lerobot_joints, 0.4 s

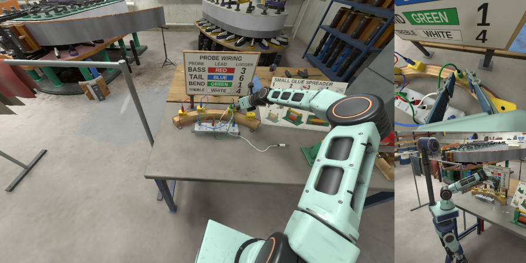R joints 21 66 48 75 -22 19 -36, 769 206 128, 48 52 -71, 73 -68 0, 32. Torso joints 437. Base. Camera -6 163 711, 62 24 -74, 35 -94 0
{"j1.pos": 20.6, "j2.pos": 66.2, "j3.pos": 48.0, "j4.pos": 74.5, "j5.pos": -22.2, "j6.pos": 18.9, "j7.pos": -36.3, "grip.pos": 23, "t1.pos": 436.8, "forward.pos": 0.0, "left.pos": 0.0, "turn_left.pos": 0.0}

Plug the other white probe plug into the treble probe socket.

{"j1.pos": 22.4, "j2.pos": 64.3, "j3.pos": 48.5, "j4.pos": 77.3, "j5.pos": -22.2, "j6.pos": 18.4, "j7.pos": -36.5, "grip.pos": 23, "t1.pos": 436.8, "forward.pos": 0.0, "left.pos": -0.1, "turn_left.pos": 0.0}
